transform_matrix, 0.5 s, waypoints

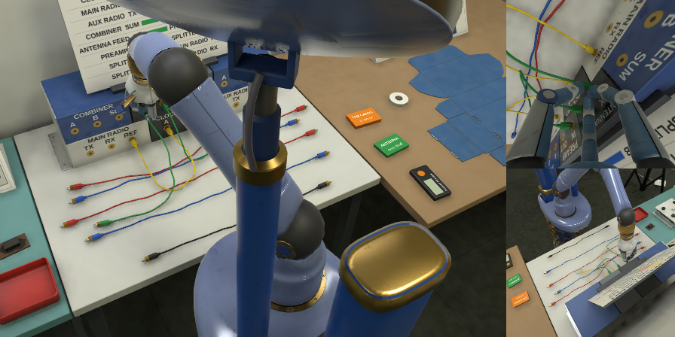R 634 82 147, 35 -1 -94, 94 0 35, 5, tips 0 -20 149, 7 0 143, -5 -1 143. Base. Camera -390 350 1024, 59 -34 -73, -49 -87 2
matrix: -0.001 0.938 0.347 0.634 1.000 0.003 -0.006 0.082 -0.007 0.347 -0.938 0.147; gripper: 0.005; thumb: 0.000 -0.020 0.149; index: 0.007 0.000 0.143; middle: -0.005 -0.001 0.143
base: 0.000 0.000 0.000

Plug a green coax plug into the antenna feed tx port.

matrix: 0.005 0.892 0.452 0.646 1.000 0.002 -0.014 0.081 -0.013 0.452 -0.892 0.155; gripper: 0.000; thumb: 0.000 -0.008 0.144; index: 0.006 0.003 0.143; middle: -0.005 0.002 0.143
